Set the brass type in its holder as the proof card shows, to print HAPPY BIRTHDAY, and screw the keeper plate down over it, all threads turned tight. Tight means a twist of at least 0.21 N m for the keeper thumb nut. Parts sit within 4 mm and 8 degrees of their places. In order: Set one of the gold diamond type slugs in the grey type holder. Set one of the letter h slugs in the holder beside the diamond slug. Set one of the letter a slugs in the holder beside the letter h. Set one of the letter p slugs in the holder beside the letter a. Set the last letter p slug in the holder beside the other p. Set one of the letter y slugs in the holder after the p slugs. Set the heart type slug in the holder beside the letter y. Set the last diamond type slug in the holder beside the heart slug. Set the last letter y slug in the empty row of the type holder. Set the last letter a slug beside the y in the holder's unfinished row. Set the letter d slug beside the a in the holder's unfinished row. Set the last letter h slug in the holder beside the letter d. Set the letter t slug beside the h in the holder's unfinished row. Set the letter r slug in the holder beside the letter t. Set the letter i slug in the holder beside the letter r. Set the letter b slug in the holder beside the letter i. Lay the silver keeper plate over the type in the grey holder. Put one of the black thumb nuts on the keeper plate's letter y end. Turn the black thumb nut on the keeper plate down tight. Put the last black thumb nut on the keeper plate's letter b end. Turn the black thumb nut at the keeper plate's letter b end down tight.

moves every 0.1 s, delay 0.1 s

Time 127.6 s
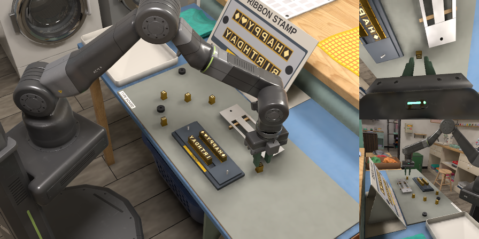C546 R560753451500600500593500536026e487641473

hold
hold
hold
R499504500
R499509500
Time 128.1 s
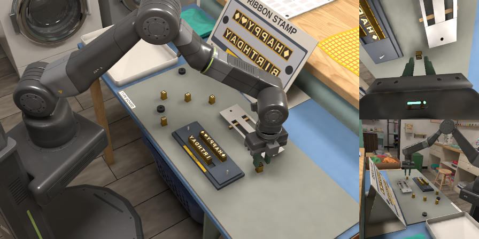C546 R560754451500600500593500536026e488641473

R499511501
R499510501500501500474
R499507500
R499503500500500500500
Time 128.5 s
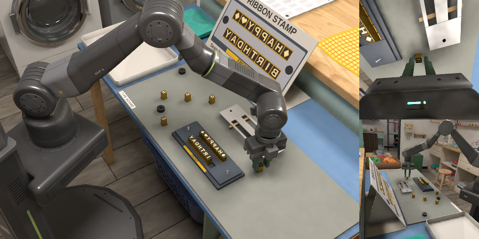C546 R560759451500600500593500536026e489643473

R499500500
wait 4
R499494500
R498487500
R497474500
